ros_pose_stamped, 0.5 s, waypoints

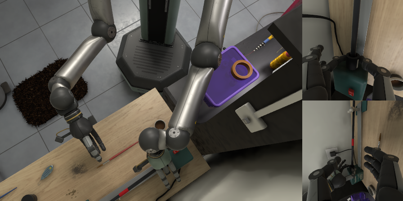R 775 -60 132, 65 62 -43, -29 -32 -90, 59, tips 0 -39 145, 23 37 146, 0 38 146, -23 38 147. L 764 178 74, 27 24 -93, -67 -65 -36, 27, tips 0 23 144, 23 -79 145, 0 -21 145, -23 -79 145. Camera 771 132 1011, -26 -5 -97, -21 98 1
right_pose: {position: {x: 0.7745, y: -0.0596, z: 0.1321}, orientation: {x: -0.782, y: 0.321, z: -0.216, w: 0.488}}
right_gripper: {position: 0.0593}
right_thumb: {thumb_x: 0.0000, thumb_y: -0.0393, thumb_z: 0.1447}
right_index: {index_x: 0.0230, index_y: 0.0374, index_z: 0.1461}
right_middle: {middle_x: 0.0000, middle_y: 0.0376, middle_z: 0.1463}
right_ring: {ring_x: -0.0230, ring_y: 0.0376, ring_z: 0.1465}
left_pose: {position: {x: 0.7636, y: 0.1783, z: 0.0742}, orientation: {x: -0.905, y: 0.385, z: -0.076, w: 0.165}}
left_gripper: {position: 0.0265}
left_thumb: {thumb_x: 0.0000, thumb_y: 0.0232, thumb_z: 0.1440}
left_index: {index_x: 0.0230, index_y: -0.0785, index_z: 0.1446}
left_middle: {middle_x: 0.0000, middle_y: -0.0210, middle_z: 0.1454}
left_ring: {ring_x: -0.0230, ring_y: -0.0785, ring_z: 0.1446}

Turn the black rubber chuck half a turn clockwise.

right_pose: {position: {x: 0.7745, y: -0.0593, z: 0.1320}, orientation: {x: -0.782, y: 0.321, z: -0.216, w: 0.488}}
right_gripper: {position: 0.0600}
right_thumb: {thumb_x: 0.0000, thumb_y: -0.0398, thumb_z: 0.1447}
right_index: {index_x: 0.0230, index_y: 0.0378, index_z: 0.1462}
right_middle: {middle_x: 0.0000, middle_y: 0.0378, middle_z: 0.1463}
right_ring: {ring_x: -0.0230, ring_y: 0.0377, ring_z: 0.1466}
left_pose: {position: {x: 0.7633, y: 0.1777, z: 0.0748}, orientation: {x: -0.915, y: 0.389, z: -0.047, w: 0.089}}
left_gripper: {position: 0.0153}
left_thumb: {thumb_x: 0.0000, thumb_y: 0.0238, thumb_z: 0.1440}
left_index: {index_x: 0.0230, index_y: -0.0784, index_z: 0.1446}
left_middle: {middle_x: 0.0000, middle_y: -0.0211, middle_z: 0.1455}
left_ring: {ring_x: -0.0230, ring_y: -0.0784, ring_z: 0.1446}
